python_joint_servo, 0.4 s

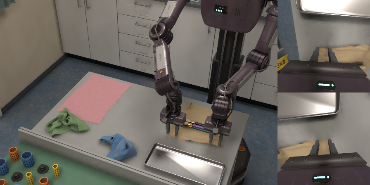R joints 56 10 -69 42 -70 -31 110, 555 -102 871, 0 0 -100, 0 -100 0, 31. L joints 19 -7 -17 66 24 -86 -6, 533 99 872, 0 0 -100, -1 -100 0, 30. Torso joints 900. Base. Camera 1717 272 2069, -71 -33 -62, -42 91 -1
right.servo_j([0.969, 0.177, -1.207, 0.725, -1.226, -0.543, 1.913])
right.gripper.move(0.031)
left.servo_j([0.330, -0.131, -0.290, 1.155, 0.412, -1.497, -0.102])
left.gripper.move(0.030)
torso.move(0.900)
base.move(0.000, 0.000, 0.000)

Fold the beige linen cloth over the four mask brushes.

right.servo_j([0.959, 0.170, -1.216, 0.700, -1.197, -0.535, 1.889])
left.servo_j([0.316, -0.128, -0.265, 1.144, 0.323, -1.472, 0.019])
